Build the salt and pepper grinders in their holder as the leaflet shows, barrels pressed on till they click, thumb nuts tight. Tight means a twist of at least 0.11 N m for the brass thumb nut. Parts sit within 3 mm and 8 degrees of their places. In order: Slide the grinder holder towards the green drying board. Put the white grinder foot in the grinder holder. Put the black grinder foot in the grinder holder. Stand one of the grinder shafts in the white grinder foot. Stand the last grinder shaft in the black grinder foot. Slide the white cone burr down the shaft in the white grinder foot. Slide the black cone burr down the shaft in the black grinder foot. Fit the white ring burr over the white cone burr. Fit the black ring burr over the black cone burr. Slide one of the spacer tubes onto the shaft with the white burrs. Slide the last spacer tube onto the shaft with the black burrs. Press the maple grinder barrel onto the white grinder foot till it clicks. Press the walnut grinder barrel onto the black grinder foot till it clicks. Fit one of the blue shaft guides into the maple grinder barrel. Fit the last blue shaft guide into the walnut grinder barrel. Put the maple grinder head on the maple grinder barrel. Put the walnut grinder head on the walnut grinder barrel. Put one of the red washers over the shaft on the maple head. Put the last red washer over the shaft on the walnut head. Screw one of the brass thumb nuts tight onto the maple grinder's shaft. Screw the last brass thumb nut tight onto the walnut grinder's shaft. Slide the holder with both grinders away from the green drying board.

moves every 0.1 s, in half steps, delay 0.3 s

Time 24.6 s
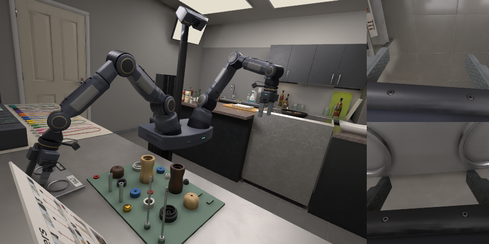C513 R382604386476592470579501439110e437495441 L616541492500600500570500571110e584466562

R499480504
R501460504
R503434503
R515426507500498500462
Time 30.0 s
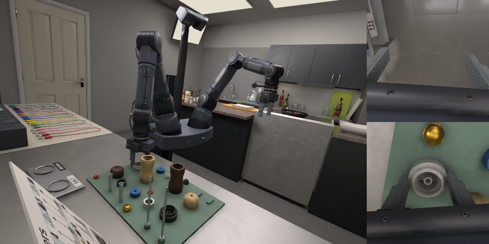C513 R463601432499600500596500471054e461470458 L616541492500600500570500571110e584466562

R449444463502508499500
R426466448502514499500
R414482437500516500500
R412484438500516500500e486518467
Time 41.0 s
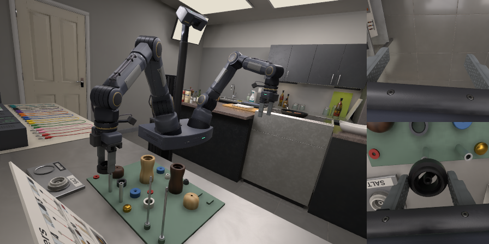C513 R441581387500600500575500434055e461477448 L616541492500600500570500571110e584466562

R389506539500510500500
R391508539500508500500
R391510541501506502500
R389514539
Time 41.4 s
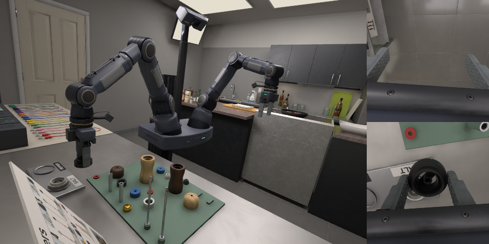C513 R415583395500600500569500428055e454479448 L616541492500600500570500571110e584466562

R391516539e446534496
R391518539
R401516537
R420514531
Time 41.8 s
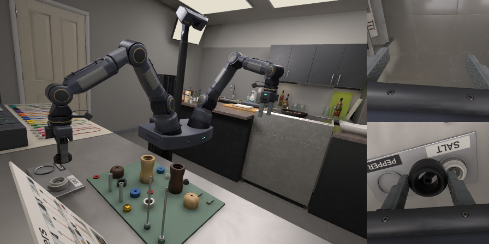C513 R395586402500600501568501427055e444485446 L616541492500600500570500571110e584466562

R444510522
R472504512
hold
hold
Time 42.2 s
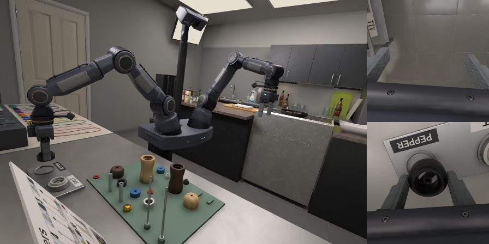C513 R378589407500600500568500427055e435492446 L616540492500600500570500571110e584466562

hold
R501510502499500498500
R501524502
R501540504
R501546504
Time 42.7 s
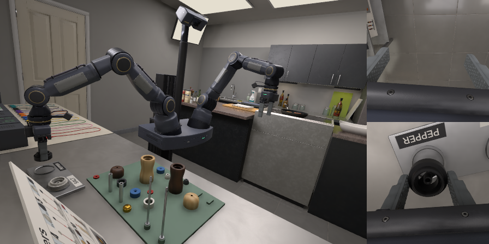C513 R377589408499600500568501427055e434493446 L616541492500600500570500571110e584466562

R501540502
R501528502
R499516503
R499512504
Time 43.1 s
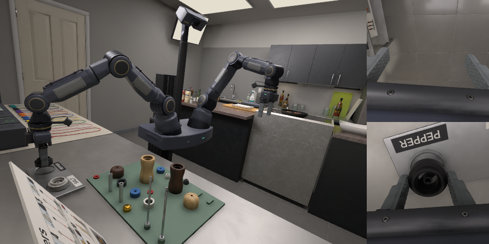C513 R377598408500600500568500427055e432497444 L616541492500600500570500571110e584466562

R501506502
hold
R501498502
hold
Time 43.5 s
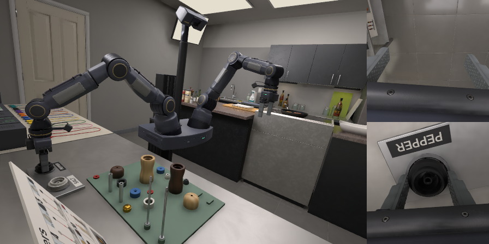C513 R377602408500600500568500427055e431499443 L616541492500600500570500571110e584466562

R499498503500500500514
hold
hold
hold
hold
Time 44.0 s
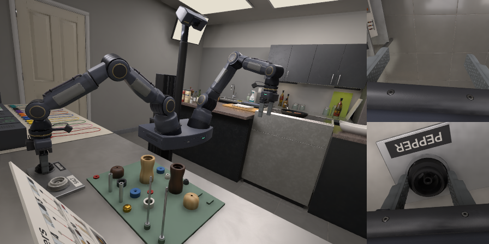C513 R377602408500600500568500427055e431499443 L616541492500600500570500571110e584466562

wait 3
R501480502
R501460502
R504440501
R516434497498500501460
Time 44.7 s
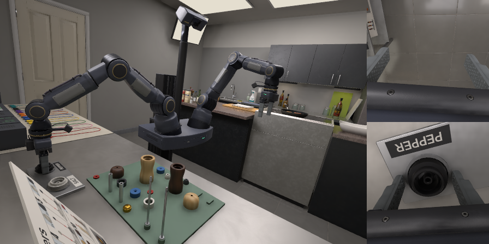C513 R377600408500600500568500427069e432499443 L616541492500600500570500571110e584466562

R540440482496496501460
R567452468496490501460
R587460457496486501500
R592460453497486503468
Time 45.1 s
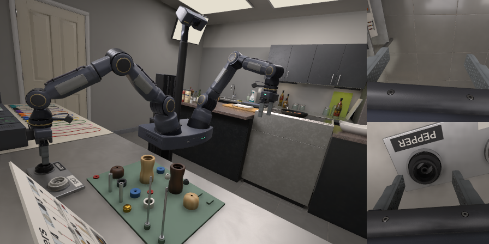C513 R380589406499600499569499428069e436491446 L616541492500600500570500571110e584466562

R595460451495486504500
R592462455497488503500
R592462453496488501500
R593460452496486501500
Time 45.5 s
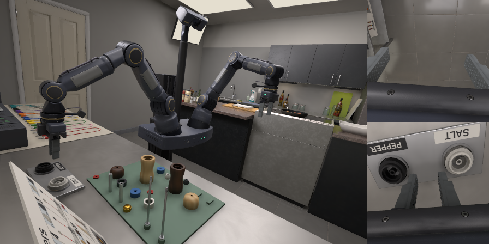C513 R402580395497600495577499436029e446482448 L616541492500600500570500571110e584466562

R595462451494486502500
R595460451494486502500
R595460451497486503500
R595460451497486503500
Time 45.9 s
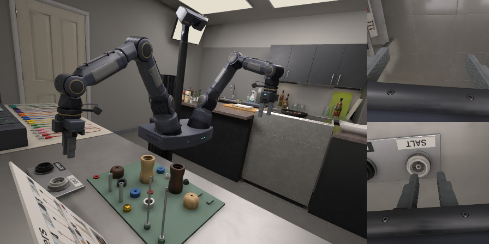C513 R418573386496600493582499442026e454477451 L616541492500600500570500571110e584466562

R595460451494488502500
R593460452494488502500
R592460453495486504500
R593464452495486504500
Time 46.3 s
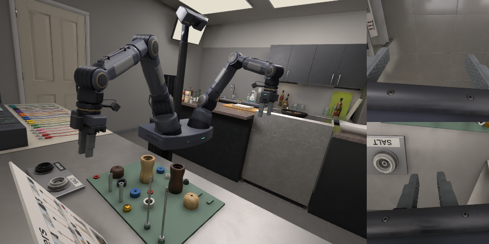C513 R438565376495599489587499450026e460475451 L616541492500600500570500571110e584466562

R596466453494484502500
R599470450494484502500
R597480451496490501500
R601490449
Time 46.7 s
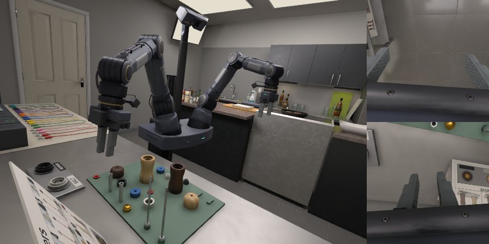C513 R458558366494599485591500459026e466475449 L616541492500600500570500571110e584466562

R599500450500498500500
R600508452
R596514453
R592514455
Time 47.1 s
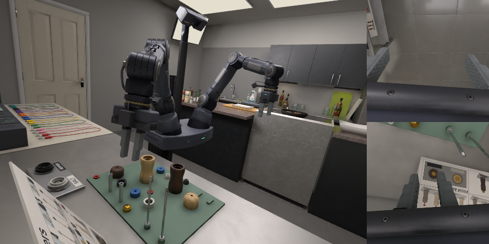C513 R478556355494599484593500464026e475481441 L616541492500600500570500571110e584466562

R572512464
R548508479
R523504492
R508500499
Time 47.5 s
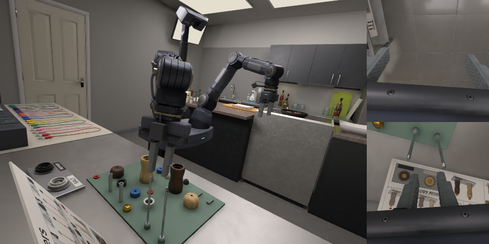C513 R497559346494599484593500464026e486493432 L616541492500600500570500571110e584466562

hold
hold
hold
hold
hold
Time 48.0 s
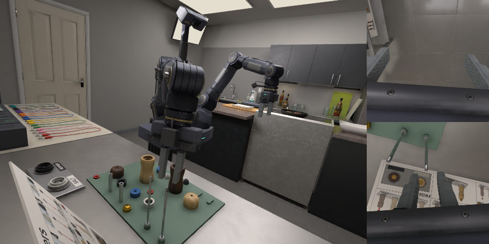C513 R500560344494599484593500464026e488495430 L616541492500600500570500571110e584466562

R497498503
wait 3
R499510503
R497528503
R497546503
R499556503
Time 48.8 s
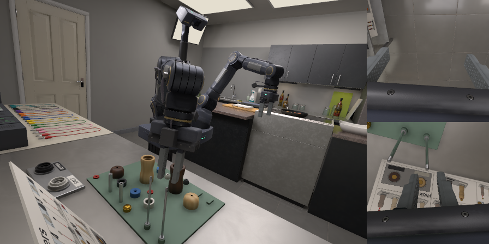C513 R500560344494598484593500464026e487495430 L616541492500600500570500571110e584466562

R501560502
R501556502498500501500
R499544503
R499528504
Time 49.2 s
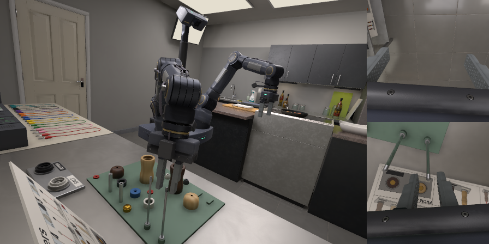C513 R499571344494599484593500464026e488498429 L616541492500600500570500571110e584466562

R499512504
hold
hold
R501496502500500500474
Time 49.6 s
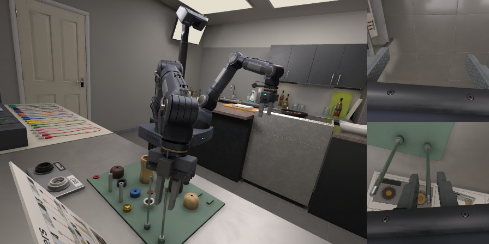C513 R499579344493598483593500464026e488499428 L616541492500600500570500571110e584466562

hold
hold
R499498503
hold
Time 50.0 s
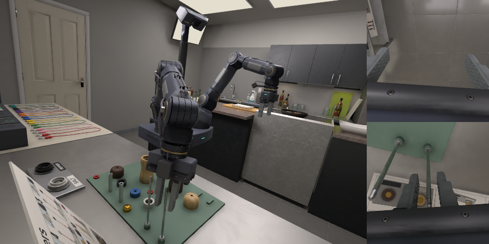C513 R499579344493598483593500464026e488499428 L616541492500600500570500571110e584466562

hold
hold
hold
hold
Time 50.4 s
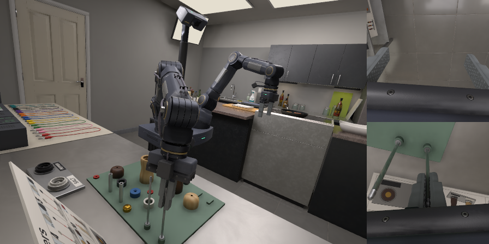C513 R499579344494598483593500464005e488499428 L616541492500600500570500571110e584466562

hold
R499484503
R499464503
R499440504
R499422504
R501402502
R501390502
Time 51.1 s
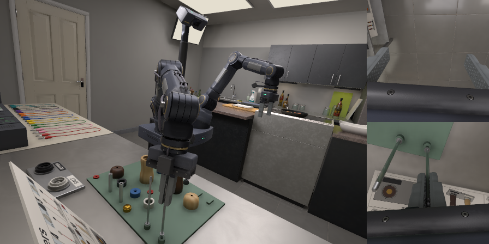C513 R499571344494598483593500464005e488497429 L616541492500600500570500571110e584466562

R499386504
R494386506
R476398515
R454410525500502500500
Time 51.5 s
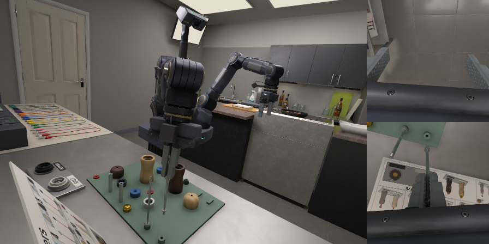C513 R499551344494598483593500464005e487494431 L616541492500600500570500571110e584466562

R426436537500506500500
R406468546500510500500
R398494549500510500500
R397502549500508500500
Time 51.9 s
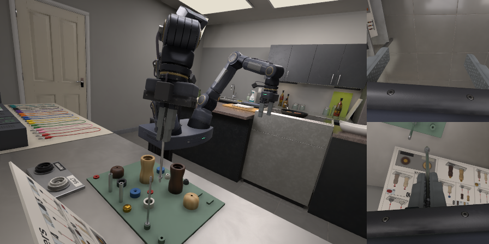C513 R491533348493598483593500462005e483489435 L616541492500600500570500571110e584466562

R397506549500508500500
R397508551500508500500
R399508551501508502500
R397508551501508502500
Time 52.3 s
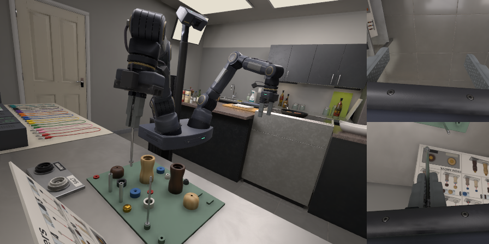C513 R467534358492598484590500456005e472477446 L616541492500600500570500571110e584466562

R398508549500508500500
R400510548500508500500
R398516549500510500500
R400526548502508499500
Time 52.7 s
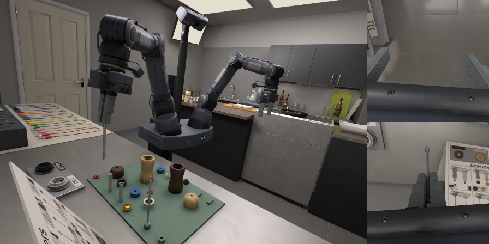C513 R448536367491598484587500452005e464472454 L616541492500600500570500571110e584466562

R408540545500506500500
R413554541
R420566539
R428572536
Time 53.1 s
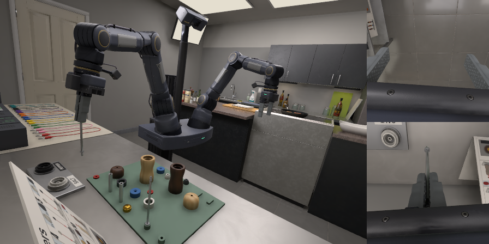C513 R426543377491598485584500446005e459471457 L616541492500600500570500571110e584466562

R434576534
R435574532
R448558527
R466538518
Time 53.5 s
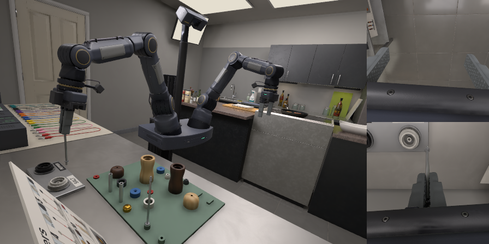C513 R412557383491598485584500446005e455473456 L616541492500600500570500571110e584466562

R485518512
hold
hold
hold
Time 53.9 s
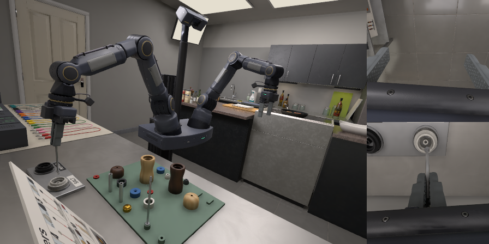C513 R404566386491598485584500446005e452476453 L616541492500600500570500571110e584466562

R499498503
hold
R499506503
R501518502
R501528502
R499528503
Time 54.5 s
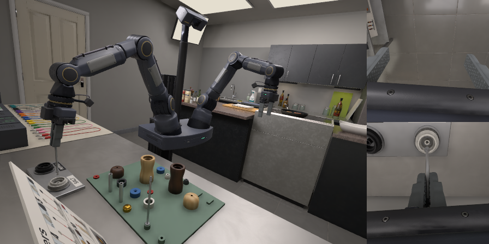C513 R404567386490598485584500446005e452476453 L616541492500600500570500571110e584466562

R499526503
R499520503
R501516502
R499514503
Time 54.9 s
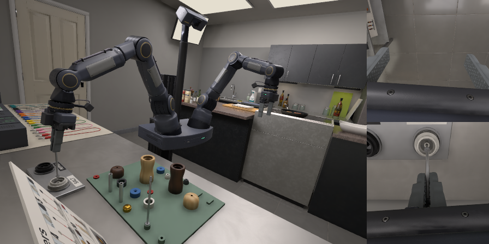C513 R404572386491598485584500446005e451478450 L616541492500600500570500571110e584466562

R499510503
hold
hold
hold
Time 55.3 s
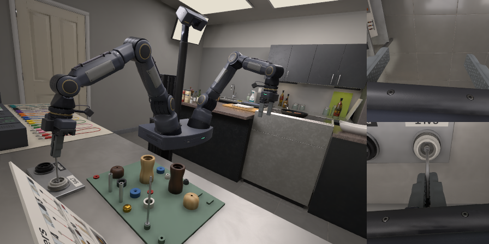C513 R404576386491598485584500446005e451480449 L616541492500600500570500571110e584466562

R501498504500500500514
hold
hold
hold
hold
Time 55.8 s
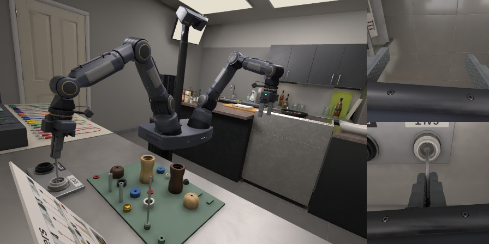C513 R404576386491598485584500446013e451480449 L616541492500600500570500571110e584466562

hold
hold
hold
R499478503
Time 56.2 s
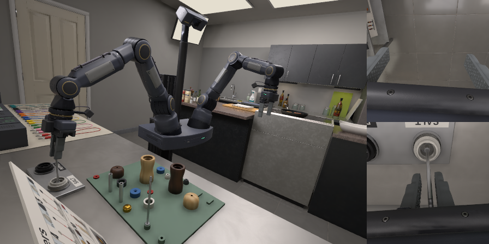C513 R404576386491598485584500446019e451480449 L616541492500600500570500571110e584466562

R499458503
R501436502
R501422502
R503416501
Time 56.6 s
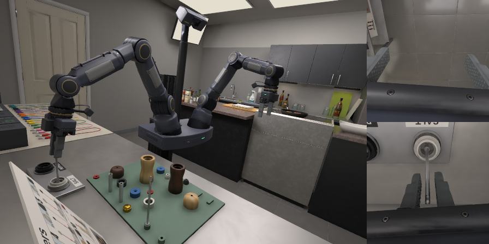C513 R404571386491598485584500446019e451478450 L616541492500600500570500571110e584466562

R514424497500500500507
R546452486502498499500
R579480472506498498500
R601500462505498496500
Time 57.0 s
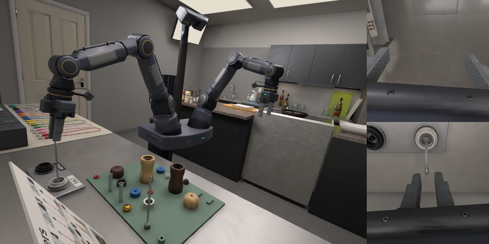C513 R405557386491598485584500446019e453474455 L616541492500600500570500571110e584466562

R607506460505500496500
R611508461505500496500
R609506461505500496500
R609506461505498496500
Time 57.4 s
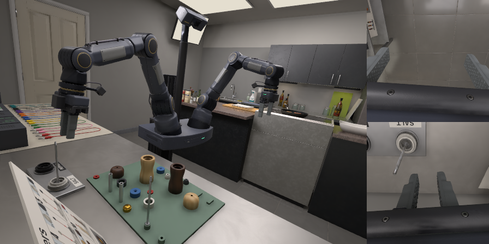C513 R427556377493599489585500447026e458473454 L616541492500600500570500571110e584466562

R611506461507498495500
R611506461505500496500
R609506461505500496500
R611506461505500496500
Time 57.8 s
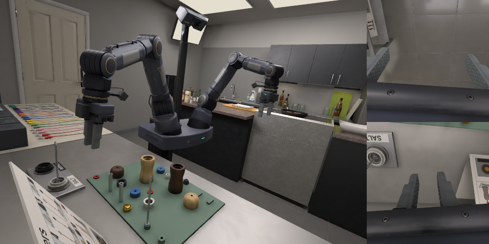C513 R447557370495600493585500448026e464476448 L616541492500600500570500571110e584466562

R611506459505498496500
R607506462505498496500
R606506463505498496500
R583504471503500497500
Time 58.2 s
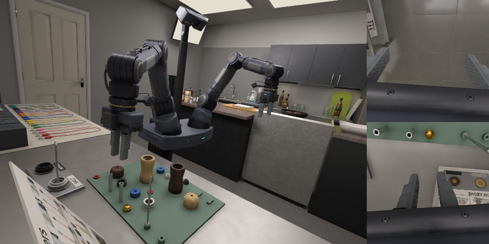C513 R473559360498600497585501448026e473483440 L616541492500600500570500571110e584466562

R557502480501500497500
R527500493
hold
hold
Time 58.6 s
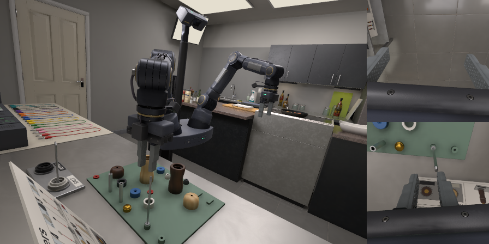C513 R487560355499600500586501448026e481491433 L616541492500600500570500571110e584466562

hold
R499512503
R499526503
R499544503502500499500
R499556503
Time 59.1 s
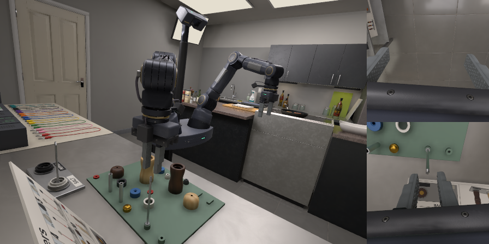C513 R489561354500600500586500448026e481492432 L616541492500600500570500571110e584466562

R499562503
R499556504
R499542504
R499526503
